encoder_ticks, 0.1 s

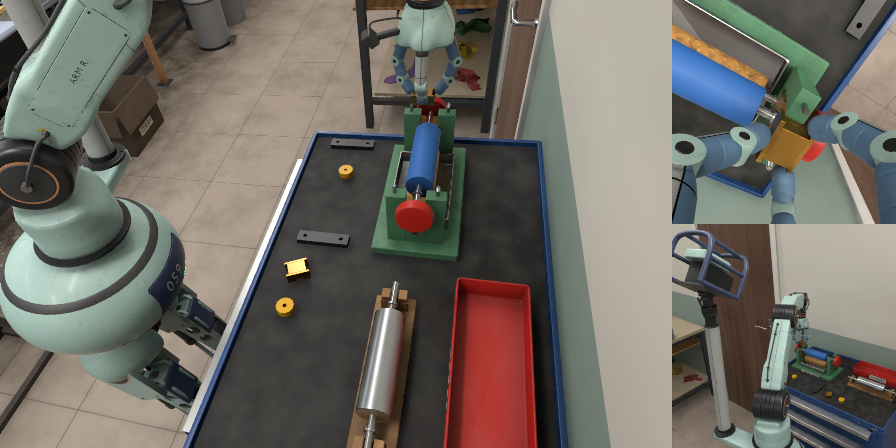R joints -17 39 60 -1 77 -63, 594 181 1124, 0 0 -100, 17 99 0, 34, tips 0 -19 146, 25 13 146, -24 13 146. Torso joints 319. Base. Camera 542 -523 1572, -13 67 -74, 99 6 -12
1852,2490,2729,2034,2927,1334,34,0,-19,146,25,13,146,-24,13,146,319,0,0,2048

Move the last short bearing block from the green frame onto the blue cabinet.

1870,2411,2916,2039,2816,1317,19,0,-14,144,12,9,142,-10,9,141,319,0,0,2048
